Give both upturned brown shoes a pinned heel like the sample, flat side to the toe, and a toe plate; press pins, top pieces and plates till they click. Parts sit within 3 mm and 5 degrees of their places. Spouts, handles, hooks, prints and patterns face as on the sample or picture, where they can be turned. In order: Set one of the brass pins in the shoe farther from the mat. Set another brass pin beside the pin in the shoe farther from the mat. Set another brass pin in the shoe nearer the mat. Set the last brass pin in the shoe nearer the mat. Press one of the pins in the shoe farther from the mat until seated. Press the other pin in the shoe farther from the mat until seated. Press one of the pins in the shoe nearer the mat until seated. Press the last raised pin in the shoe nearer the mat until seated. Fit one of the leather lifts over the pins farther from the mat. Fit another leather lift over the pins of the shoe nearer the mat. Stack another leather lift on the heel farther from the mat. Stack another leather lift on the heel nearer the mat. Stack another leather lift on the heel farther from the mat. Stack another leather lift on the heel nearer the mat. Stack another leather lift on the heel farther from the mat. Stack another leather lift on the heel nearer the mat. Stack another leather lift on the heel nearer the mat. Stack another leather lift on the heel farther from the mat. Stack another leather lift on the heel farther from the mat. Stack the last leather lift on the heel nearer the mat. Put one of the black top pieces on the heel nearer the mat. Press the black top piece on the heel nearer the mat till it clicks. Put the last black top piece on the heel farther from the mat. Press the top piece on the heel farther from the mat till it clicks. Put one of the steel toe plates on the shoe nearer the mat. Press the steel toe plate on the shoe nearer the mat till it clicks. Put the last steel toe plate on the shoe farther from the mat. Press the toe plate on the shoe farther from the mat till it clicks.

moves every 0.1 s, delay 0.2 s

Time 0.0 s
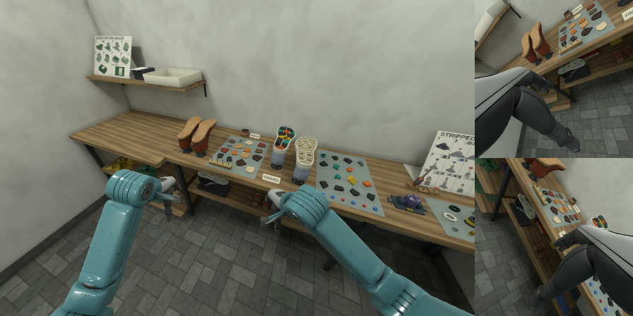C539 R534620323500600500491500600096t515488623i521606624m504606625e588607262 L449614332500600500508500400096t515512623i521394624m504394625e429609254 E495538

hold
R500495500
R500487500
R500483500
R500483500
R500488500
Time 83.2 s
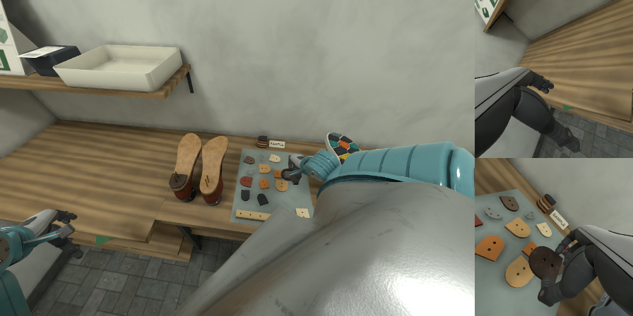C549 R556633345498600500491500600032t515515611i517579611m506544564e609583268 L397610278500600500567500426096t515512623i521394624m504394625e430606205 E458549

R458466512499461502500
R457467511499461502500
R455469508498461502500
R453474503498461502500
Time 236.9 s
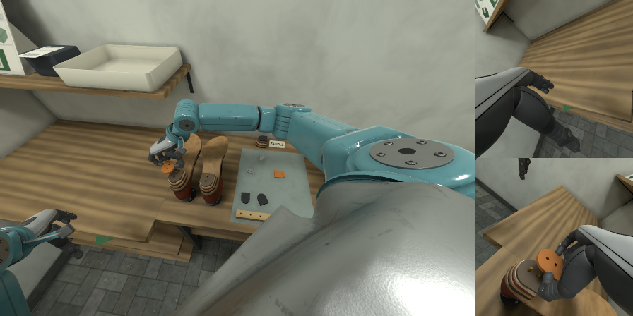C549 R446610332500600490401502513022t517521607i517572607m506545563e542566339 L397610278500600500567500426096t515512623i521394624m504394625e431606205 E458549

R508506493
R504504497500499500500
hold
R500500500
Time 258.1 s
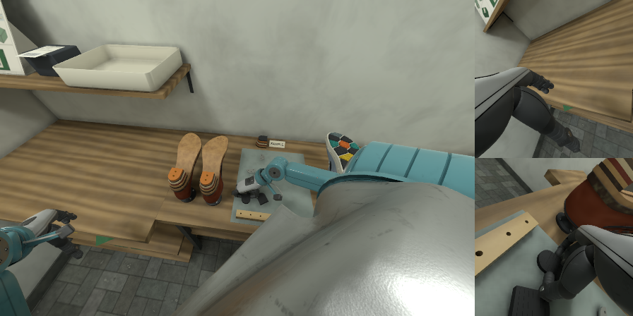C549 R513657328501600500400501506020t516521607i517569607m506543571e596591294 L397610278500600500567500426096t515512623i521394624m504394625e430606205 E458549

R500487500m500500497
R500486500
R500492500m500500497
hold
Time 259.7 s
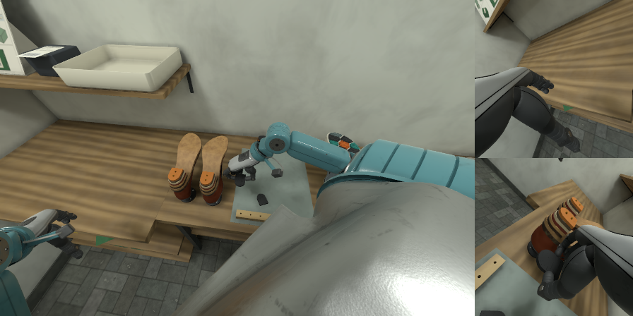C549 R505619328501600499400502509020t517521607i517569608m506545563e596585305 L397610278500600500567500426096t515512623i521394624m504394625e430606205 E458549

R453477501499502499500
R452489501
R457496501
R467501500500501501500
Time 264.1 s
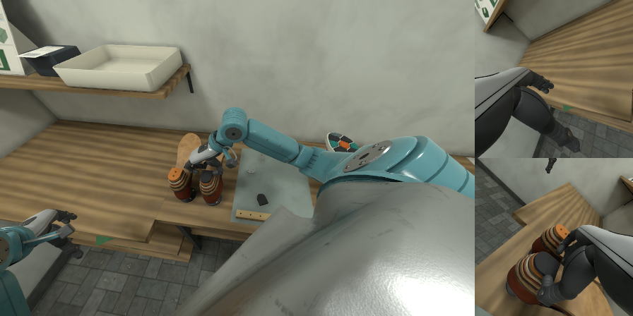C549 R477610326504600497401504510030t516516607i516578608m506544574e564592320 L397610278500600500567500426096t515512623i521394624m504394625e431606205 E458549

R500499498502500502500t500502499i500498500
R501497497504500504500t501507499i501492500
R501497497t501512499i501488500
R501498497t501508500i500496500
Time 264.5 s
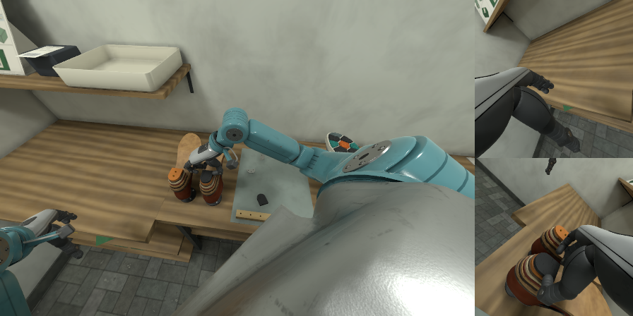C549 R477610325502600499401502510028t516517607i516577608m506544574e565592320 L397610278500600500567500426096t515512623i521394624m504394625e431606205 E458549

R500500498t500505499i500496498m500500499
R500502499t499495500i500497500m500500501
R500503500t500499500i500495500
R500503500t500501500i500497501m500500501
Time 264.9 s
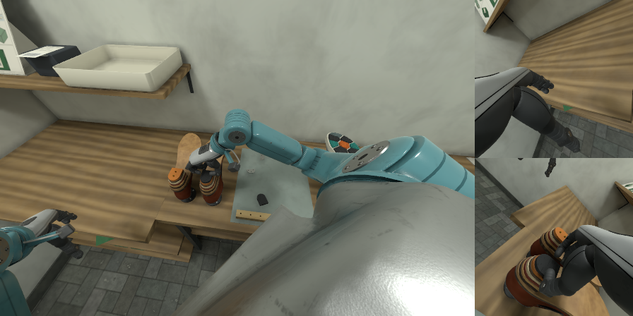C549 R478609324500600500401500511015t517526606i517568607m506544574e566592319 L397610278500600500567500426096t515512623i521394624m504394625e431606205 E458549

R500503500t501503500
R500504500t501504500
R500504500t501508497i502492496m500500498
R500504500t500501500i500499500m500500499
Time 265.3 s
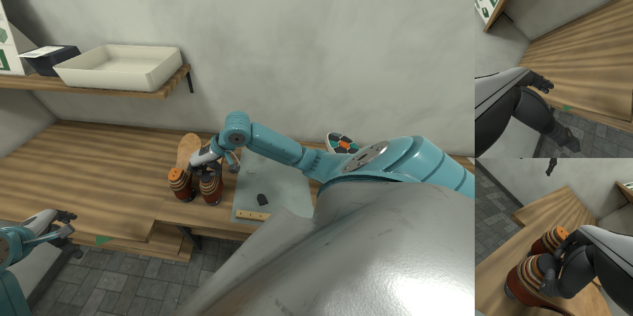C549 R478611324500600500401500510013t517526606i517565608m506544574e567592319 L397610278500600500567500426096t515512623i521394624m504394625e431606205 E458549

R500506500t500502499i500497499
R500508500t500498502i499504502m500500501
R501511500i499505502
R501514500
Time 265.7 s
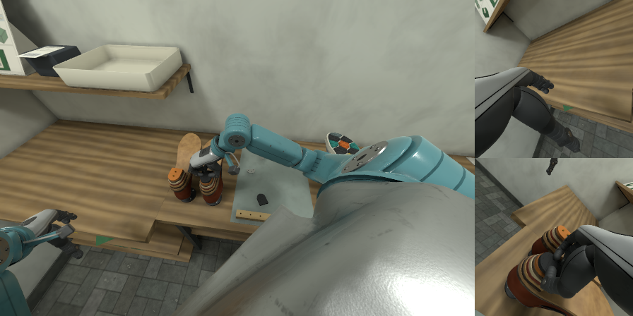C549 R477612324499600500401499511006t517531605i518561606m506543573e567593318 L397610278500600500567500426096t515512623i521394624m504394625e430606205 E458549

R501516500i499506503
R500517501t501497503i499506504
R500518501t501497504i499507505
Rt500496505i498507506
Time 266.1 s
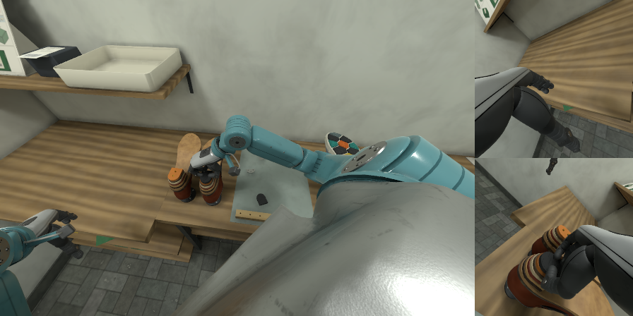C549 R477613325498600501401498511006t517531604i518562605m506544574e567593318 L397610278500600500567500426096t515512623i521394624m504394625e430606206 E458549

Ri498508506
Ri498509506
R500517501t500492506i497513506
R500514501t499485506i496521506
R500510501t498479506i496529504
R501504501t497478505i496529503
R503497501t497479504i499509499
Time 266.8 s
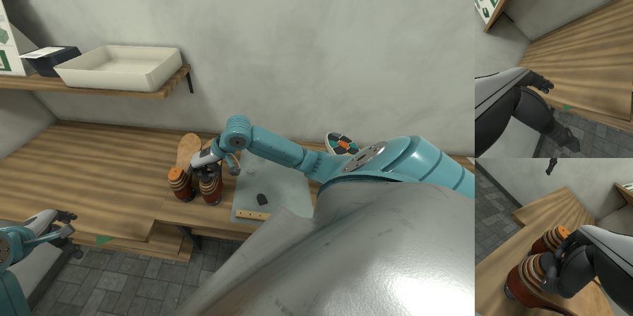C549 R477612325498600501401498510010t517530605i518565606m506544574e567593318 L397610278500600500567500426096t515512623i521394624m504394625e430606206 E458549

R507490500500498500500t497483501i501493498
R508481500500495501500t501498498i502488498
R508480499500488500500t502506498
R509483500500479500500t502509499
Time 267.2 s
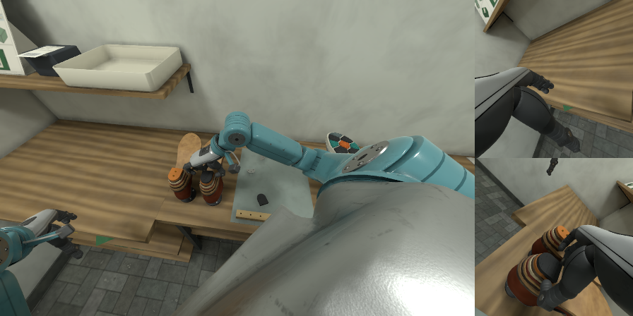C549 R478610324500600500400500509042t514508609i515587609m506544574e567592319 L397610278500600500567500426096t515512623i521394624m504394625e430606205 E458549

R511485501500471500500t501505499e502486512
R512485500499465500500i500499500e497487513
R513486500499462500500e493487513
R514488500500462500500
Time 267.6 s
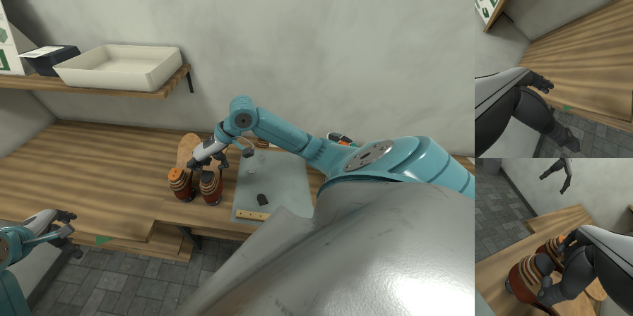C549 R483601324500600501404500474031t516515607i516579607m506544574e568584326 L397610278500600500567500426096t515512623i521394624m504394625e430606205 E458549

R517494499500461500500
R518499500500461499500
R518505500500461499500e494484512
R516509500500461500500e498475516
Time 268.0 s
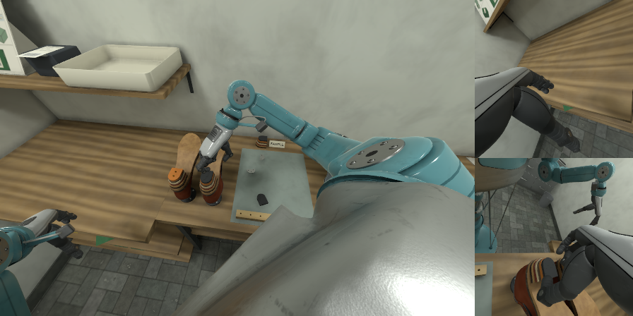C549 R489597324499600500428500430030t516515607i516578607m506544574e566581329 L397610278500600500567500426096t515512623i521394624m504394625e430606205 E458549

R516512500500462500500e497473516
R515513500500462500500e493475514
R514514500500461500500e489477512
R513515500500461500500e487479511
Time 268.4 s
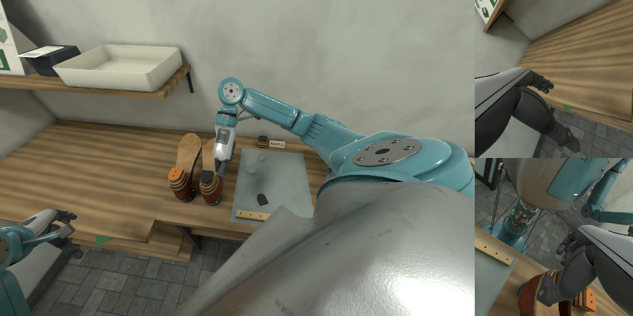C549 R496601324500600500479500402030t516515607i516578607m506544574e564572335 L397610278500600500567500426096t515512623i521394624m504394625e430606205 E458549

R512516500500462500500e486480510
R512516500500462500500e485480509
R511516499500461500500e484480508
R511516499501461500500e484480507
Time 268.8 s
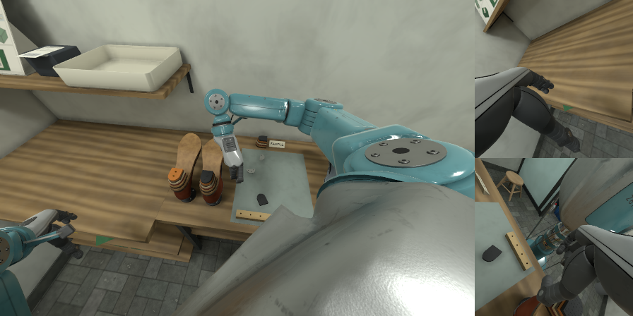C549 R503608324500600500542500409030t516515607i516578607m506544574e557560341 L397610278500600500567500426096t515512623i521394624m504394625e431606205 E458549

R512516500501462499500e484479506
R512517500500462499500e484478505
R512517500500461500500e485481504
R512516499500461500500e486487502
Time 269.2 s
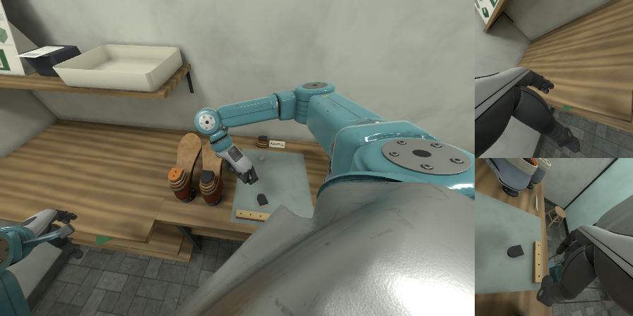C549 R507614324500600501581501441030t516515607i516578607m506544574e552553343 L397610278500600500567500426096t515512623i521394624m504394625e430606205 E458549

R511516499500463499500e489492501
R511515500500465499500e493497500
R511515500499471500500
R512518499499478500500
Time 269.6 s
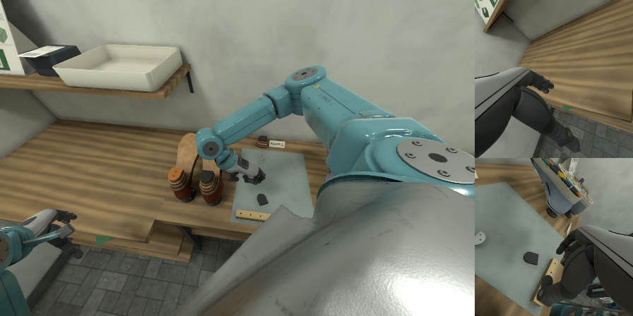C549 R512621324500600501600500495030t516515607i516578607m506544574e547547344 L397610278500600500567500426096t515512623i521394624m504394625e430606205 E458549

R520528499500487500500
R527538500501494500500
R529542500
R526540500
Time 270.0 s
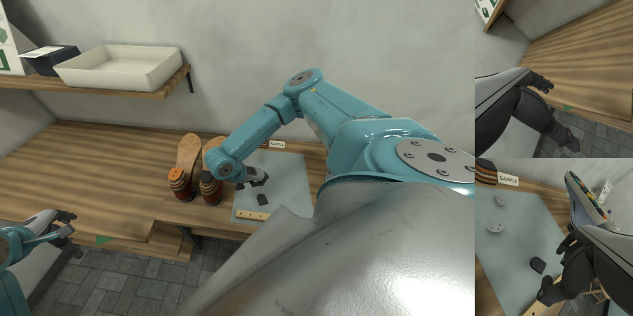C549 R518630324500600500596500529030t516515607i516578607m506544574e548550344 L397610278500600500567500426096t515512623i521394624m504394625e431606205 E458549

R520534500
R513526500
R506514500
hold
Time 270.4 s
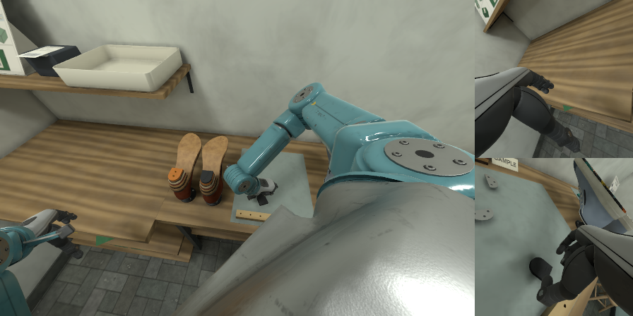C549 R529647324500600500595499531030t516515607i516578607m506544574e553558342 L397610278500600500567500426096t515512623i521394624m504394625e430606205 E458549

hold
hold
R499503499
R499507499
R499510499499500500500
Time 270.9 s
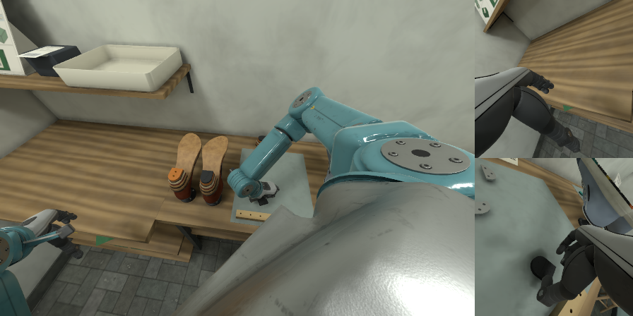C549 R531651324500600501595500531030t516515607i516578607m506544574e554560342 L397610278500600500567500426096t515512623i521394624m504394625e430606205 E458549

R500511500
R500510500
R500509500
R500508500
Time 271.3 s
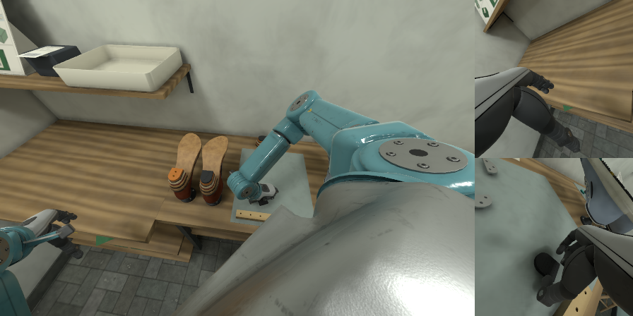C549 R530655323500600500595500531030t516515607i516578607m506544574e552562341 L397610278500600500567500426096t515512623i521394624m504394625e431606205 E458549

R500505500
R500503500
R500502500
hold
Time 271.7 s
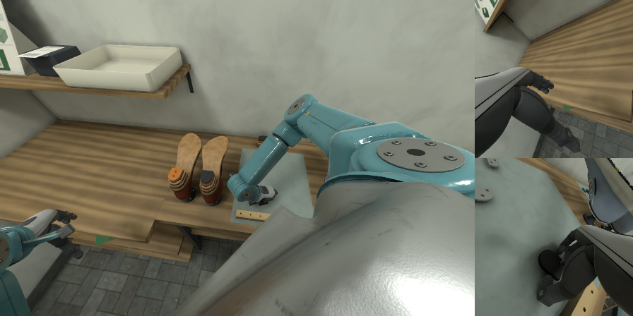C549 R530658323500600500595500531030t516516607i516578607m506544574e551563341 L397610278500600500567500426096t515512623i521394624m504394625e431606205 E458549

hold
R500503500t500504499i500495500
R500505500
Rt501505499
Rt501505500i500496501
Ri500496501
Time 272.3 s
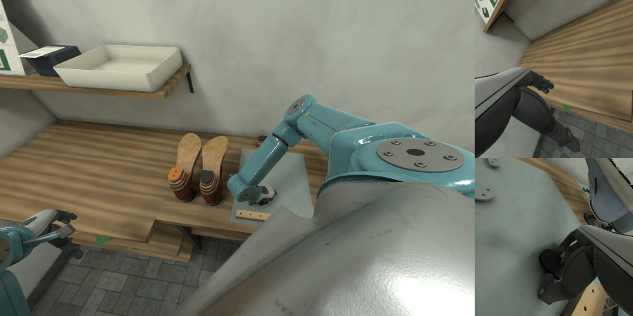C549 R530658324500600500595500531025t516518606i516574607m506544574e551564341 L397610278500600500567500426096t515512623i521394624m504394625e431606205 E458549

hold
Rt500500501i500501501
R500503500t500501500i500498500m500500499
R501501500t501505499i501494499m500500497
R501499500t500507499i501492498
R500496500m500500497
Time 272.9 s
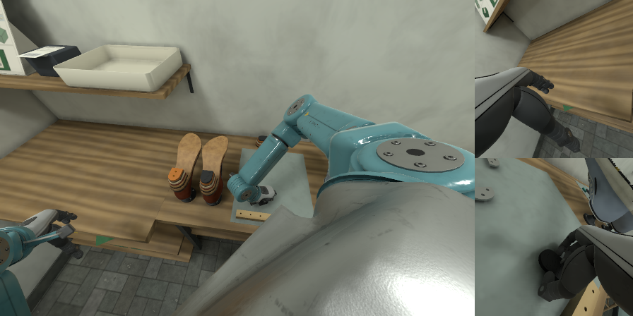C549 R530658324500600500595500531021t516521606i517572607m506544574e551564341 L397610278500600500567500426096t515512623i521394624m504394625e431606205 E458549

R500493500t501509498i502491498m500500497
R500491500t501510497m500500497
R500489500m500500497
R500487500m500500497
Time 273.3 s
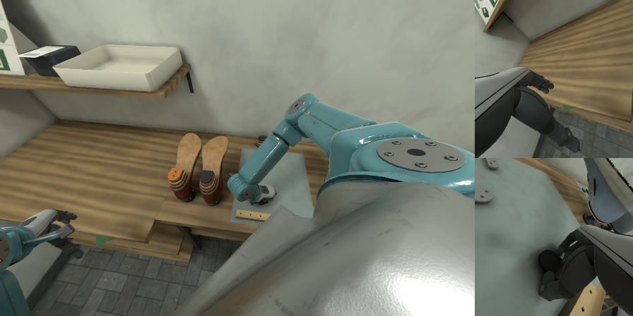C549 R530656323500600500595500531020t516522606i517570607m506544570e552563341 L397610278500600500567500426096t515512623i521394624m504394625e431606205 E458549

R500487500
R500492500i501490496m500500497
hold
R500500500
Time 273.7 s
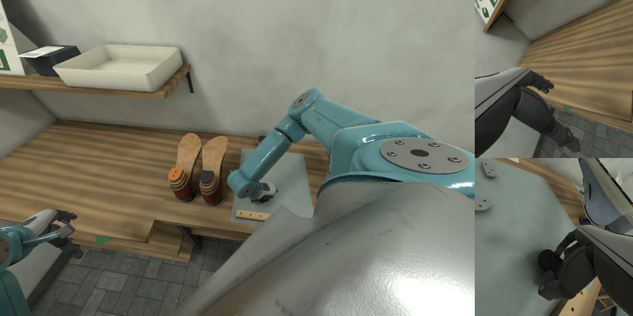C549 R530651323500600500595500531019t516522606i518570608m506544566e554560342 L397610278500600500567500426096t515512623i521394624m504394625e430606205 E458549

Ri501490496m500501498
R500498500
R500487500500502500500
R500474500500506500500
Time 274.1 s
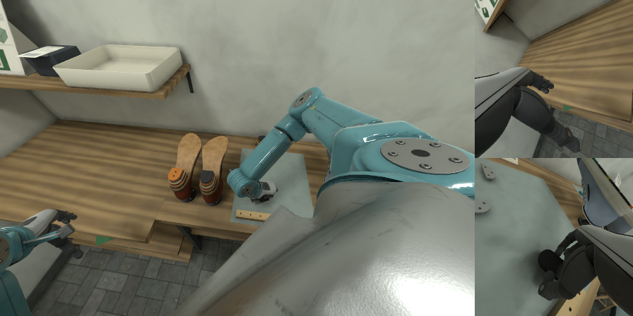C549 R530650323500600500595500531020t517522606i517570608m506544564e554560342 L397610278500600500567500426096t515512623i521394624m504394625e430606205 E458549

R500467500500514500500
R499466500500522500500
R496465502500530500500
R493465504500536499500
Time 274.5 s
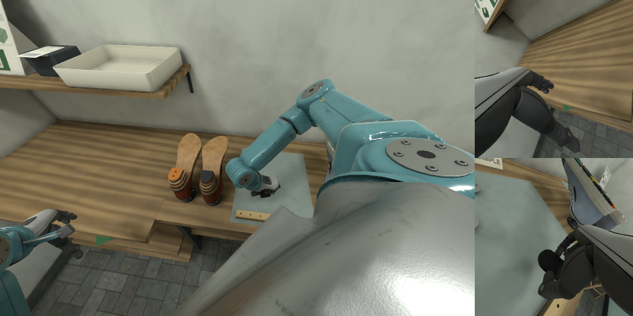C549 R530639323500600500599500516020t517522607i517570608m506545563e558555343 L397610278500600500567500426096t515512623i521394624m504394625e430606205 E458549

R487467506500538499500
R482469507500538500500
R477472509499538500500
R475475510499539500500
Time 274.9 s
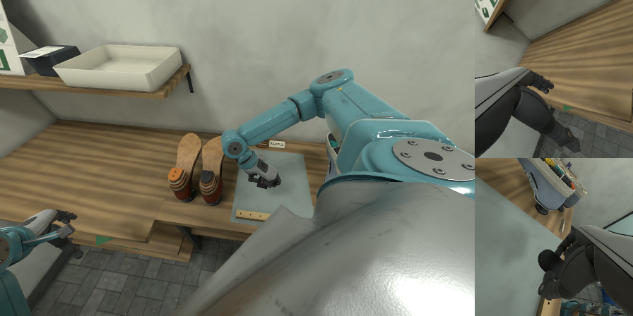C549 R526624325500600500593500464020t517522607i517570608m506545563e563549343 L397610278500600500567500426096t515512623i521394624m504394625e430606205 E458549

R473477511500539500500e496490502
R471479512500538500500
R470480512500538500500
R470481512499538500500
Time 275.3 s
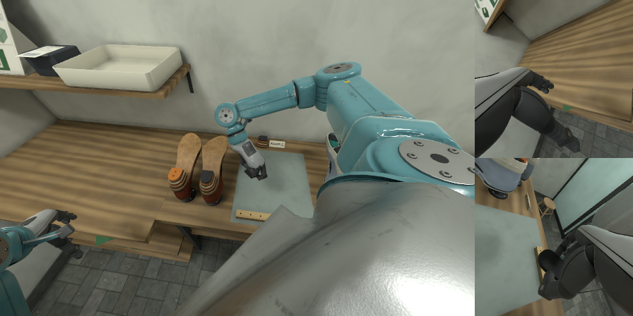C549 R513612330500600500552500414020t517522607i517570608m506545563e563543343 L397610278500600500567500426096t515512623i521394624m504394625e430606205 E458549

R469482511500538500500
R468484510500538501500
R466487508500539501500e501494500
R465490507500539500500
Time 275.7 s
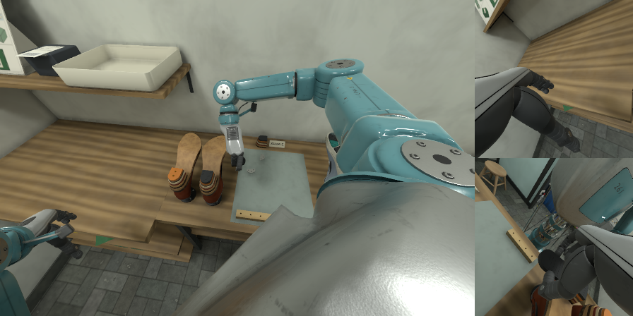C549 R501605335500600499504499400020t517522607i517570608m506545563e563542343 L397610278500600500567500426096t515512623i521394624m504394625e430606205 E458549

R464492504500538500500
R464495502500538501500
R463499500500538501500e500496500
R463501498501539501500e496493501
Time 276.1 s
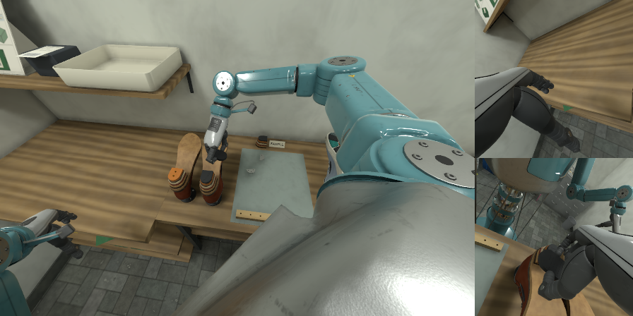C549 R486601337500600499448499415020t517522607i517570608m506545563e563541344 L397610278500600500567500426096t515512623i521394624m504394625e431606205 E458549

R464504495501538501500e494493501
R465507494500537501500e488492502
R468508493500534501500
R471508493501531500500
